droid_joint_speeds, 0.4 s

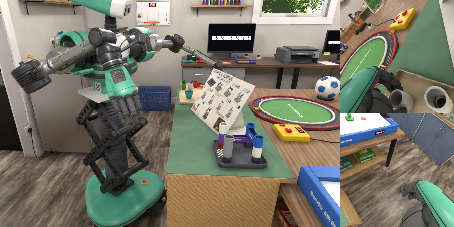R joints 77 63 -48 92 -110 90 -123, 560 -349 1074, -8 33 -94, 85 -47 -24, 96, tips 15 -12 123, 21 106 124, 4 106 125, -13 107 122, -28 104 102. L joints 108 90 -138 59 151 -35 -66, 384 692 807, 0 0 -100, -100 1 0, 27, tips 15 -25 124, 25 -67 125, 6 -67 125, -9 -40 64, -21 -39 57. Torso joints 258. Base. Camera 1053 -802 1338, -57 72 -38, 79 62 0

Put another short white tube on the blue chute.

[0.00, 0.00, 0.00, 0.00, 0.00, 0.00, 0.00, 0.00, 0.000, 0.000, 0.000, 0.000, 0.000, 0.000, 0.000, 0.000, 0.000, 0.000, 0.000, 0.000, 0.000, 0.000, 0.000, 0.11, 0.18, 0.25, 0.15, -0.59, -0.12, 0.38, 0.88, 0.000, 0.000, 0.000, -0.001, 0.003, -0.003, -0.001, 0.004, -0.002, 0.000, 0.000, -0.010, 0.002, -0.003, -0.006, 0.000, 0.000, 0.000, 0.000]
